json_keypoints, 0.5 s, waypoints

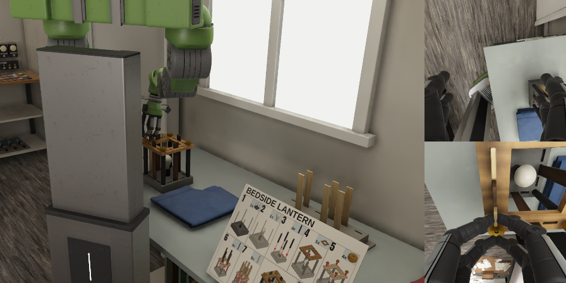R 542 155 217, -23 12 -97, -53 -85 3, 0, tips 18 -6 146, 18 8 147, -18 6 145, -18 -4 146. L 470 423 341, 0 -1 -100, 75 -66 0, 126, tips 18 74 147, 18 -74 147, -18 -74 147, -18 74 147. Base. Camera -1037 -604 826, 90 26 -34, 29 -95 4
{"right": {"points": [569.7, 141.4, 332.7, 546.9, 164.0, 216.7, 536.3, 147.0, 217.2], "thumb": [18.4, -6.3, 146.3], "index": [18.4, 7.8, 146.8], "middle": [-18.4, 5.6, 145.3], "ring": [-18.4, -3.8, 145.6]}, "left": {"points": [470.2, 423.4, 460.8, 524.8, 374.4, 341.0, 414.9, 470.7, 340.6], "thumb": [18.4, 74.0, 146.6], "index": [18.4, -74.1, 146.5], "middle": [-18.4, -74.1, 146.5], "ring": [-18.4, 74.1, 146.5]}, "base": [0.0, 0.0, 0.000]}

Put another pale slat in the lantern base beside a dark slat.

{"right": {"points": [569.7, 141.2, 332.5, 550.4, 169.2, 216.3, 533.1, 141.4, 217.1], "thumb": [18.4, -14.6, 146.5], "index": [18.4, 15.4, 147.1], "middle": [-18.4, 13.0, 145.9], "ring": [-18.4, -12.9, 146.1]}, "left": {"points": [470.0, 423.3, 460.8, 524.7, 374.4, 341.0, 414.8, 470.7, 340.6]}}
